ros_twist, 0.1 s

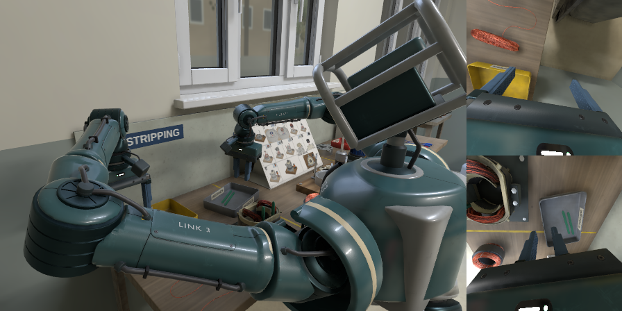R 492 -80 151, 13 -8 -99, 94 32 10, 28. L 449 342 189, 0 0 -100, 0 100 0, 110. Base. Camera -125 542 521, 69 -65 -32, -69 -73 0

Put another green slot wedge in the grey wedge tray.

right_twist: {linear: {x: -0.206, y: 0.018, z: 0.038}, angular: {x: 1.14, y: 0.26, z: -0.33}}
right_gripper: {position: 0.028}
left_twist: {linear: {x: 0.000, y: 0.000, z: 0.000}, angular: {x: 0.00, y: 0.00, z: 0.00}}
left_gripper: {position: 0.110}
cmd_vel: {linear: {x: 0.000, y: 0.000}, angular: {z: 0.00}}
